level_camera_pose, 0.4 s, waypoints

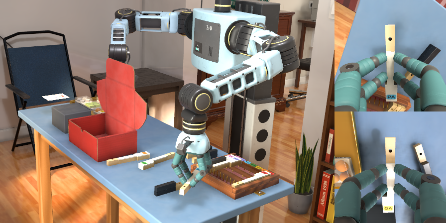R -179 536 1694, 0 100 0, 62 0 -79, 7, tips 19 -11 130, 19 12 131, -19 12 131, -19 -11 131. L 80 530 1076, 0 100 0, -91 0 43, 7, tips 19 11 130, 19 -12 130, -19 -11 130, -19 12 130. Base. Camera 595, 1 31 95, 100 -3 0
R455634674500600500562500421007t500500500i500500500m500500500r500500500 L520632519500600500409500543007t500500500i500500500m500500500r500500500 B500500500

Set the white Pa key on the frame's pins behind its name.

R462631675500600500561500421000t500512495i500482491m500482492r500517492 L542626548500600500432499573000t500489495i500517492m500518491r500482491
